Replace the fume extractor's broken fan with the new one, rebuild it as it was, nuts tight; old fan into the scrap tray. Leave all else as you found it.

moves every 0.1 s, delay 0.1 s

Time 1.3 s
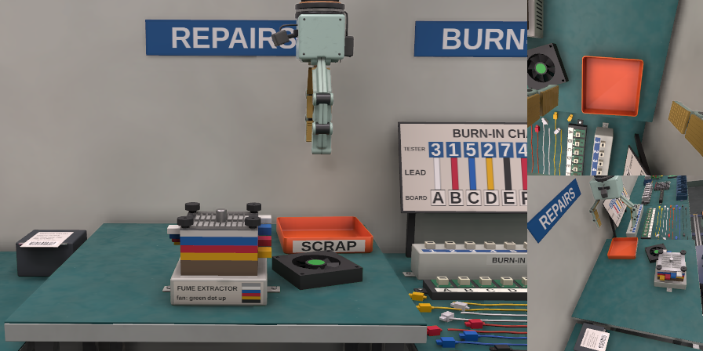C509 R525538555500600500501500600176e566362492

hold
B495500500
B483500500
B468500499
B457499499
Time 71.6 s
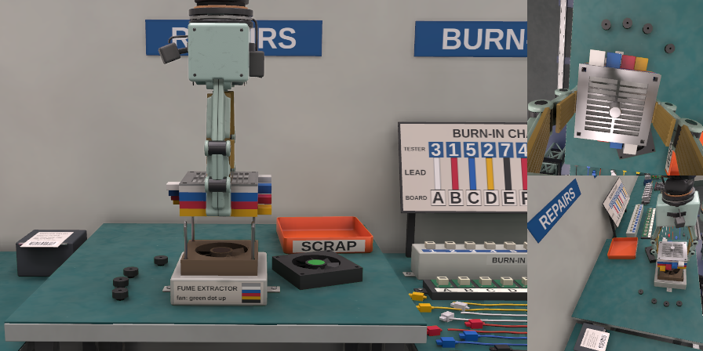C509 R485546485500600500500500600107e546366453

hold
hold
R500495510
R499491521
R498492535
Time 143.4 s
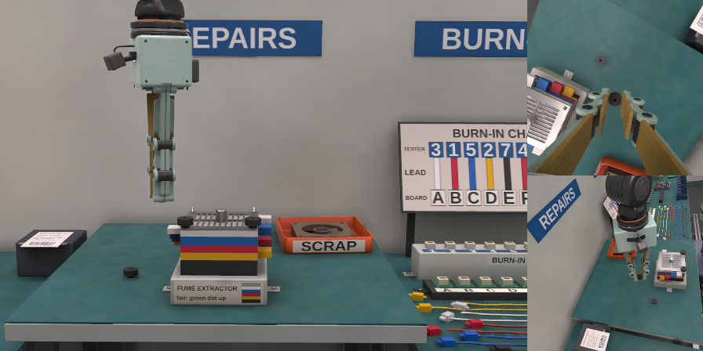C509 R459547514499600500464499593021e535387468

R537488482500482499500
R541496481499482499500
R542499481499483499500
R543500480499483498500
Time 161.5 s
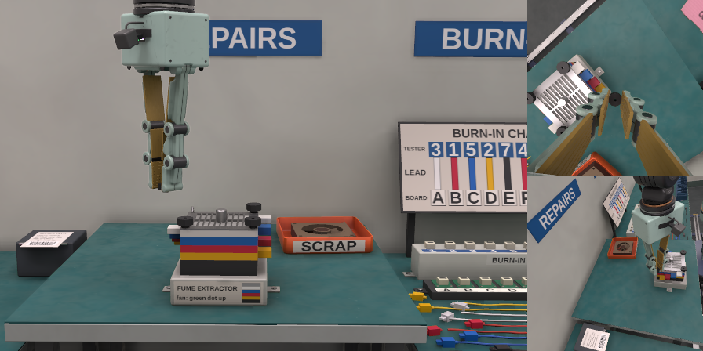C509 R464542498499600500429499571021e540375458

R519509498500489498500
R507511499499494498500
R502508499
R500503500500500499500
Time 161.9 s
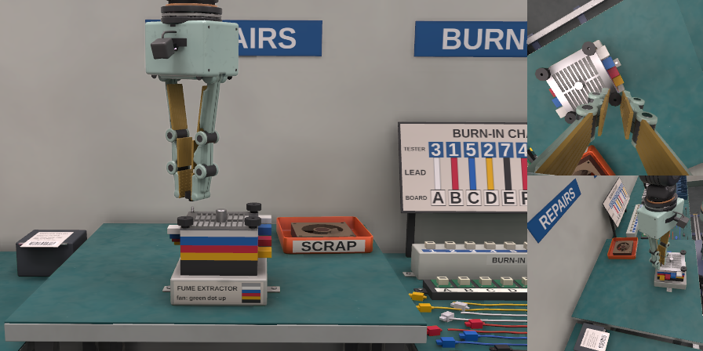C509 R473545497499600500418499557021e542373458

R500500500
hold
hold
R500501500
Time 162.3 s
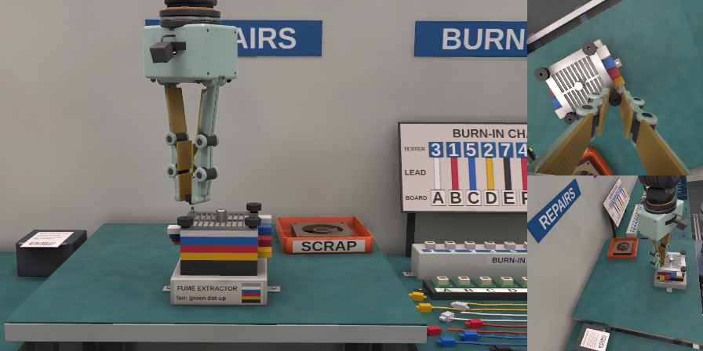C509 R473546497500600500418500557021e541373458

R499502500
R499504500
R500504500
R500505500
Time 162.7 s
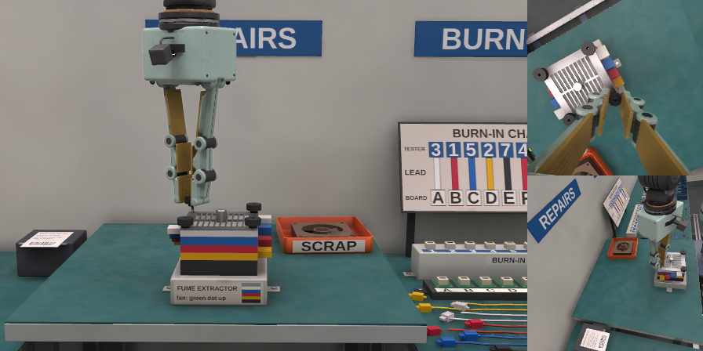C509 R473547497500600500418500557021e541374459

R500507501
hold
hold
R499501501500517500500
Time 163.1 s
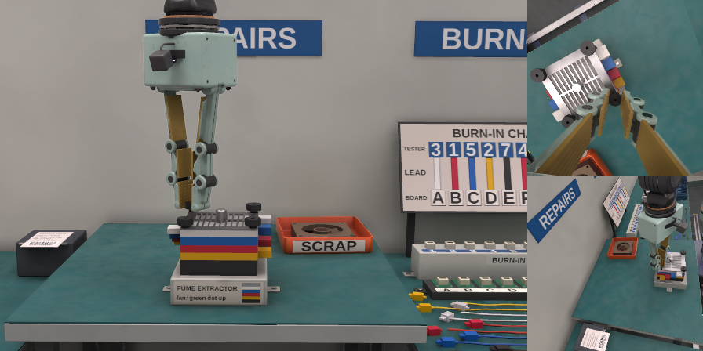C509 R473549497500600500418500557021e540375459

R499501501500535500500
R499501501500542500500
R500501501500539500506
R500501501500525500500
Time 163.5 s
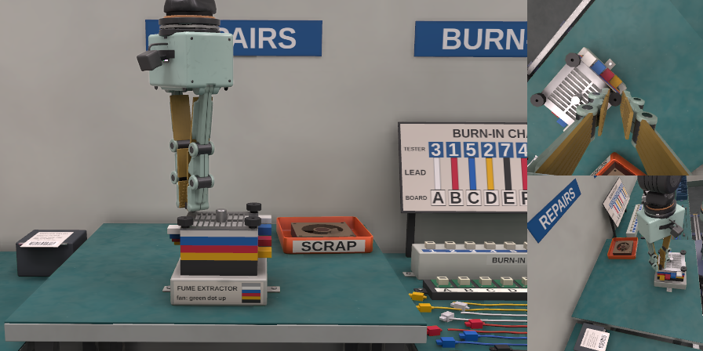C509 R473549497500600500447500585021e540375459

hold
hold
R499499499
R494498497
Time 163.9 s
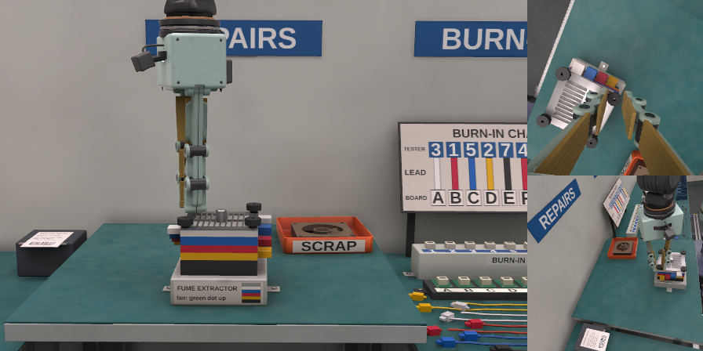C509 R473549497500600500467500594027e540375460

R489499495
R492500495
R499500496
R508499499
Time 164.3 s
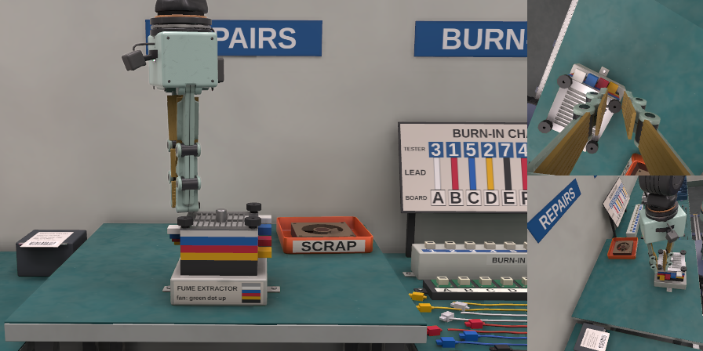C509 R470549495501600500467501594027e539376458

R513500502
R517500503500501500500
R515500504
R509500506
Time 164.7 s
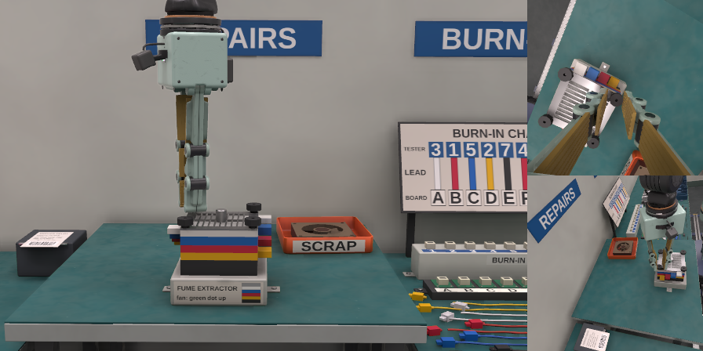C509 R474549496499600500467499594027e541374459

R502499508
R492500504
R487500499
R484500497
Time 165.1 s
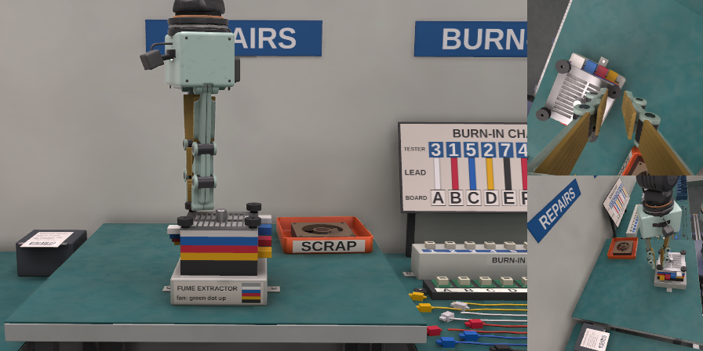C509 R475549498500600500467500595028e541374460

R485500496
R490500494
R499500493
R508500496
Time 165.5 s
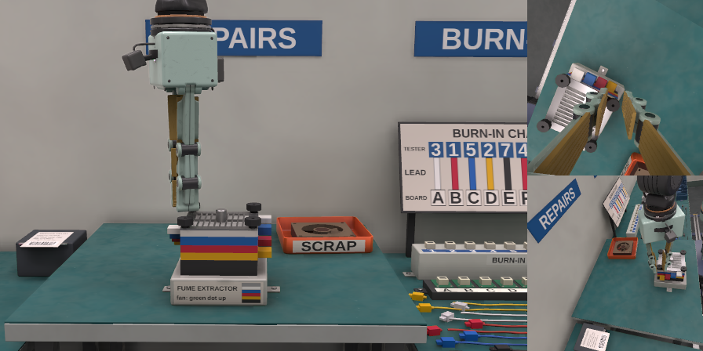C509 R470549496501600500467500595028e539376458

R513500501
R516500504
R516500504
R509500506
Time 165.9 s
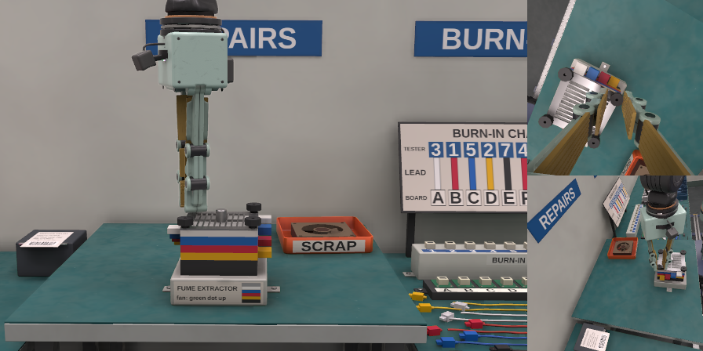C509 R474549497499600501467499595028e541374459

R500500508
R492500504
R487500499
R484500497
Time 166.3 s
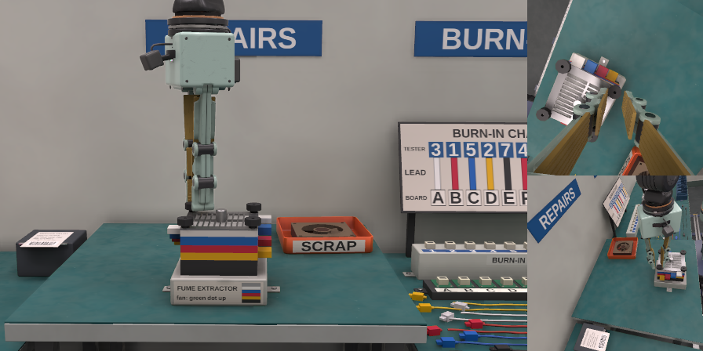C509 R475549498500600499467500595027e541375460

R484500496
R491500494
R499500493
R508500496
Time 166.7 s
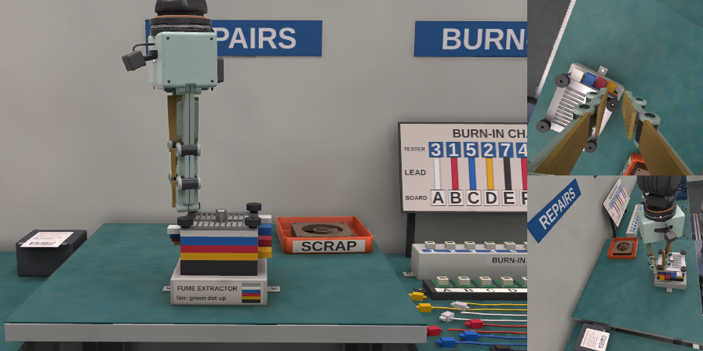C509 R470549496501600500467500595028e539376459

R512500501
R517500503
R515500504
R509500506
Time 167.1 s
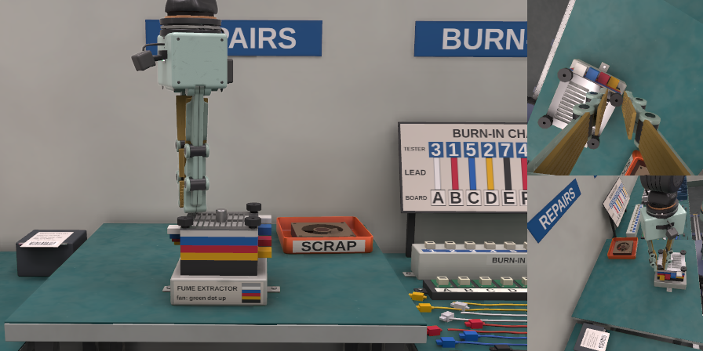C509 R474549496499600501467499595028e541374459

R501500508
R492500504
R488500499
R484500497
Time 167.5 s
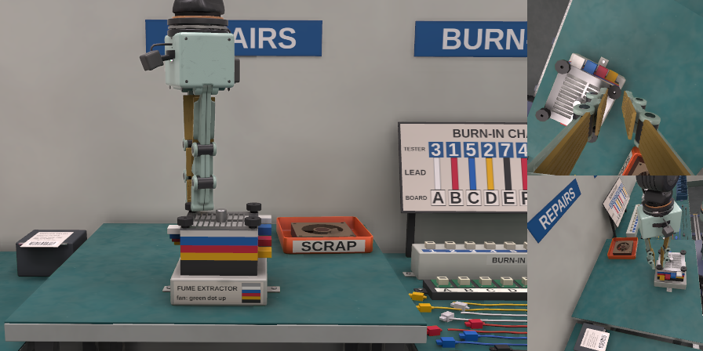C509 R475549498500600500467500595028e541375460

R484500497
R488500499
hold
hold
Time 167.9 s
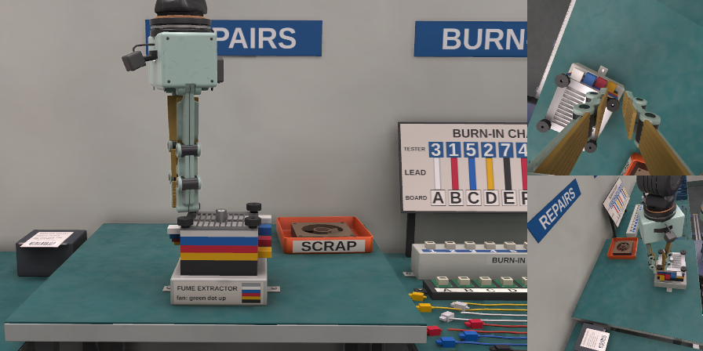C509 R470549496501600499467501595028e538377459

hold
R501500498
R504500494
R509500496
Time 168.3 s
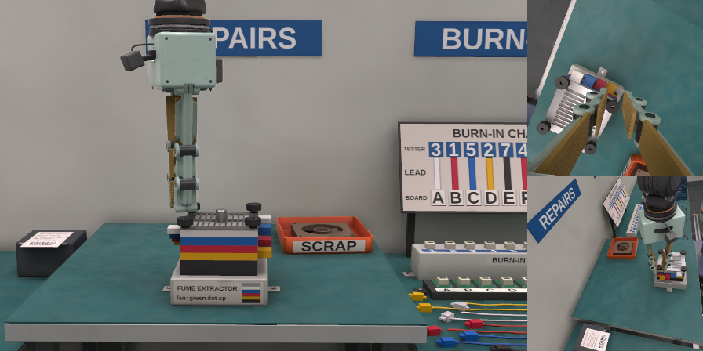C509 R469549496500600500468500595028e538377459

R513500501
R516500504
R515500504
R509500506
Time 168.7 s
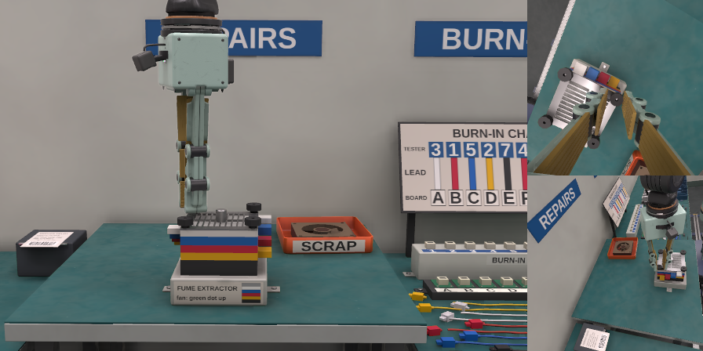C509 R474549496499600501467499595028e541374459

R501500508
R492500504
R487500499
R482500497
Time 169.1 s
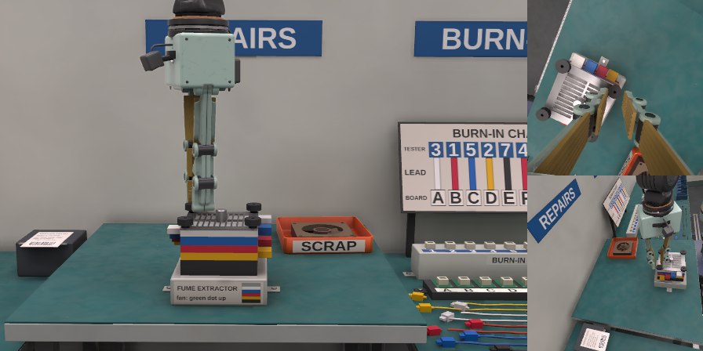C509 R475549498500600499467501594028e541375460

R482501496
R489501494
R498501492
R507500496
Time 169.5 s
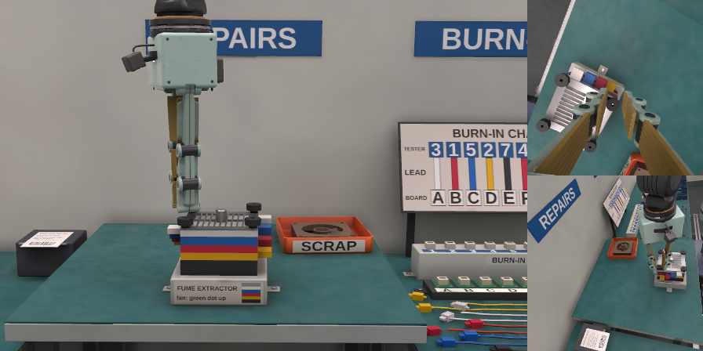C509 R470549496501600500467501594027e538377459

R510499502
R509499504
R505499504
R501500503
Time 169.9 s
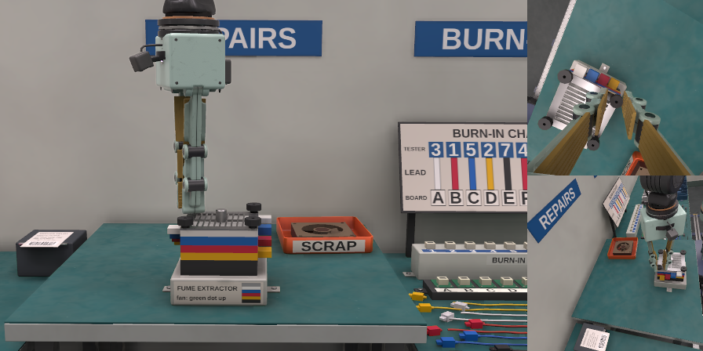C509 R473549496500600500467500594027e540375459

hold
hold
hold
R500500500500500500490
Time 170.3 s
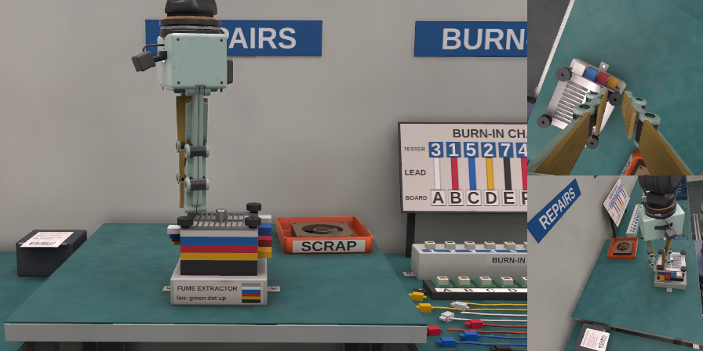C509 R473549497500600500468500595027e540375459

hold
hold
hold
hold
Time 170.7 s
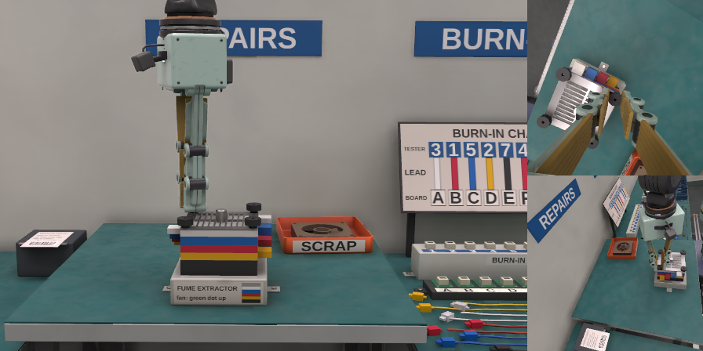C509 R473549497500600500468500595021e540375459

R500500500500500500496
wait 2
R500500500500516500500
R500500500500533500500
R500500500500540500500
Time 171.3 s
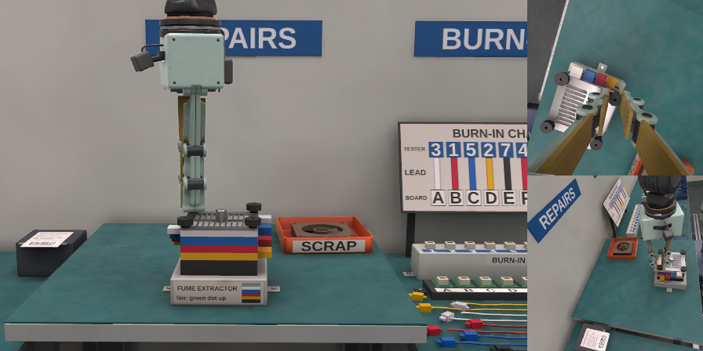C509 R473549497500600500483500599021e540375459

R500500500500540500500
R500500500500540500500
R500500500500541500500
R500500500500541500500
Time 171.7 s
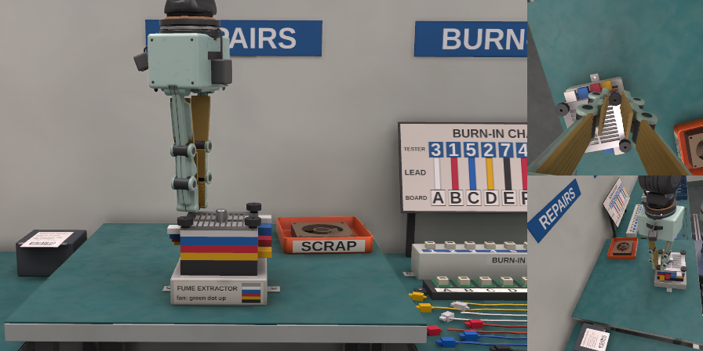C509 R473549497500600500540500592021e540375459

R500500500500541500500
R500500500500541500500
R500500500500539500500
R500500500500526500500
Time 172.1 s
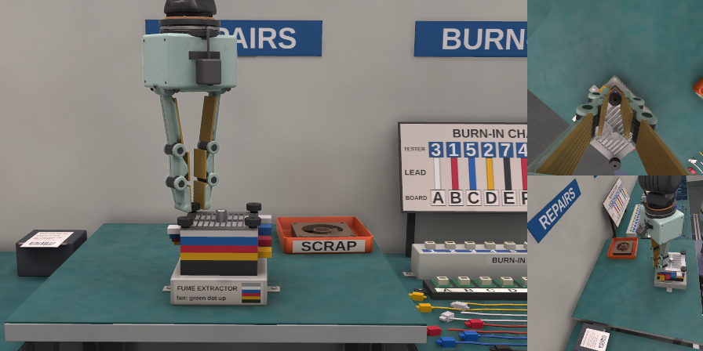C509 R473549497500600500583500555021e540375459

hold
hold
hold
R500500500500503500511
hold
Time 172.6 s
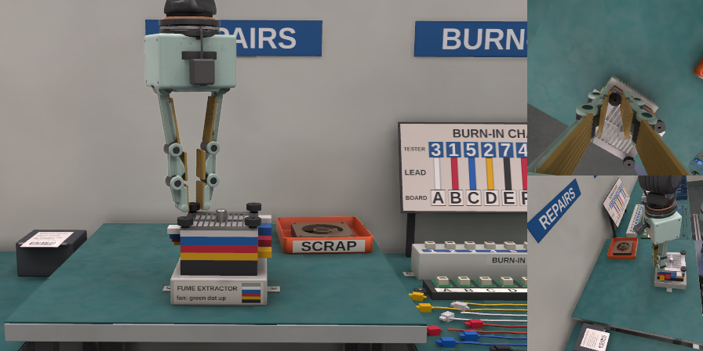C509 R473549497500600500590500543021e540375459

hold
hold
hold
hold
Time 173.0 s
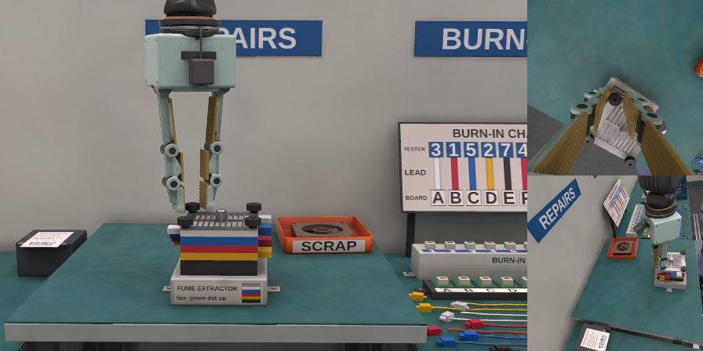C509 R473549497500600500591500541032e540375459

hold
hold
R500491500
R500482500
R502470499
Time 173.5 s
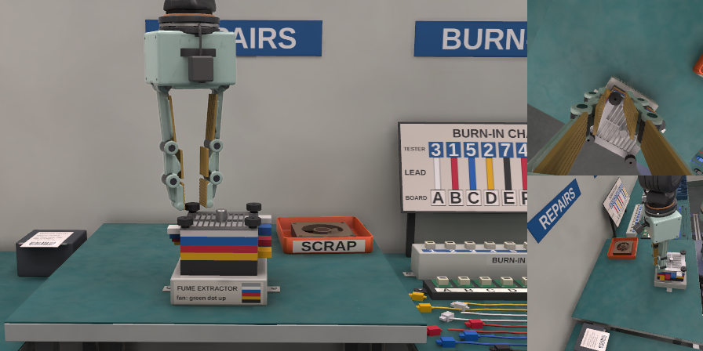C509 R473547497500600500591500541032e541375459

R504465498499500500540
R507461496499500500540
R509463495500500500540
R508470495500500499540
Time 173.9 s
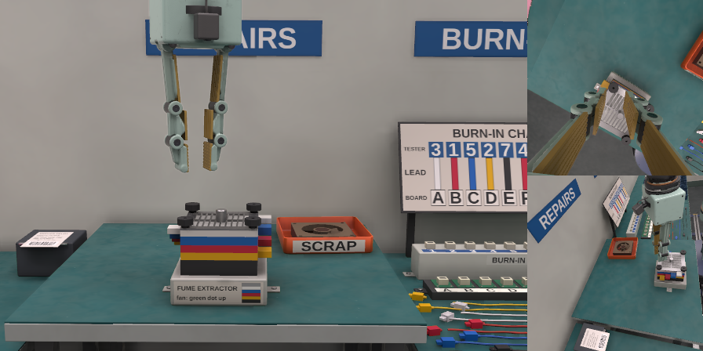C509 R475532496499600500591501541035e548366455

R506479496500500499540
R503491499499500499540
R501497499499500499540
R500501501499500499540
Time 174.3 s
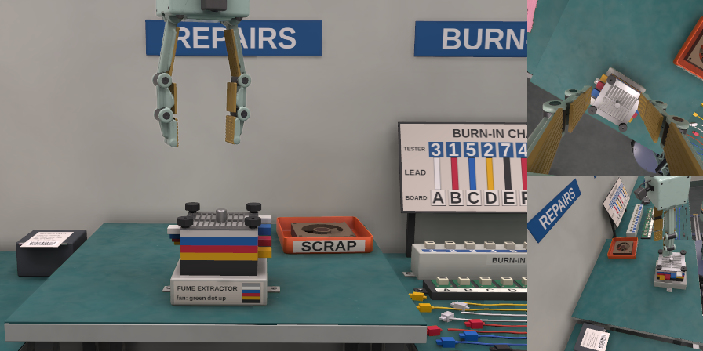C509 R478524494499600500591500541091e554359452

R500501500500500500540
R500500500500500500540
R500500500500500500540
R499500500500500500535
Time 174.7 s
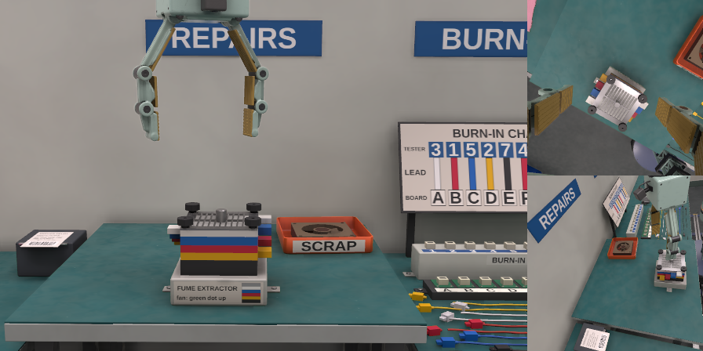C509 R478524494500600500591500541149e554360452

hold
hold
hold
hold
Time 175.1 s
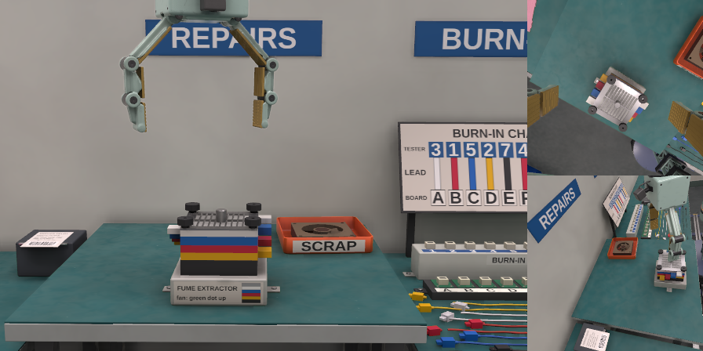C509 R477524494500600500591500541176e553360452

hold
hold
hold
hold
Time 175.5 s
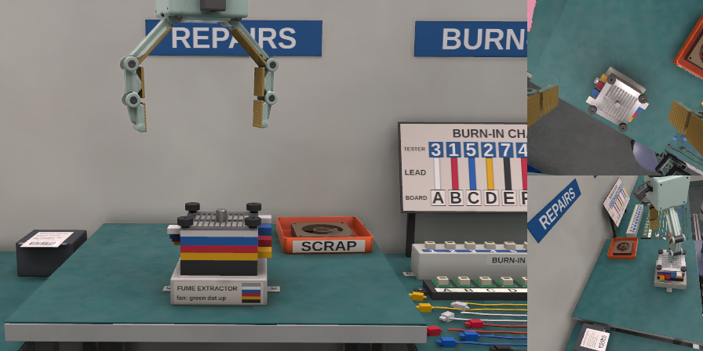C509 R477524494500600500591500541176e553360452

hold
hold
hold
hold
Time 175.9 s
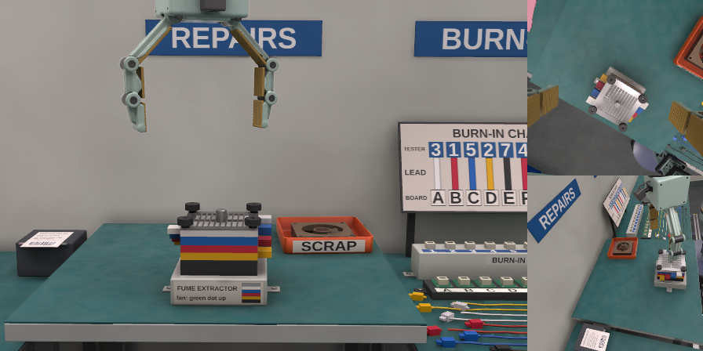C509 R477524494500600500591500541176e553360452

done
